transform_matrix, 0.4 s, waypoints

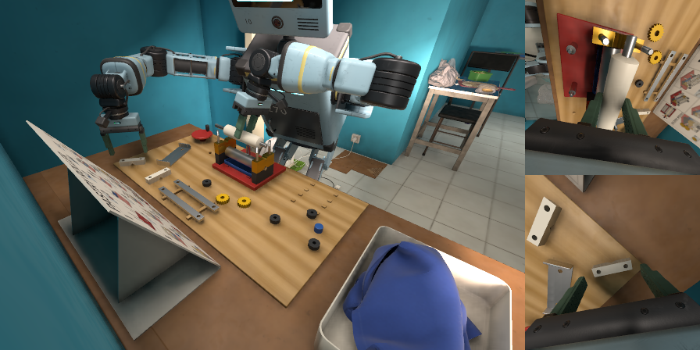R 588 -364 66, 0 0 -100, 69 -72 0, 95. L 424 -5 152, 21 -25 -95, 95 -17 25, 35. Base. Camera 1002 401 470, -72 -42 -55, -51 86 2
right matrix: 0.724 0.689 -0.001 0.588 0.689 -0.724 -0.004 -0.364 -0.003 0.002 -1.000 0.066; gripper: 0.095
left matrix: 0.225 0.952 0.206 0.424 0.954 -0.172 -0.246 -0.005 -0.199 0.252 -0.947 0.152; gripper: 0.035
base: 0.000 0.000 0.000

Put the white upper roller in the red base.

right matrix: 0.724 0.689 0.000 0.588 0.689 -0.724 -0.003 -0.364 -0.003 0.002 -1.000 0.066
left matrix: 0.226 0.952 0.206 0.424 0.953 -0.173 -0.249 -0.005 -0.201 0.253 -0.946 0.135; gripper: 0.020
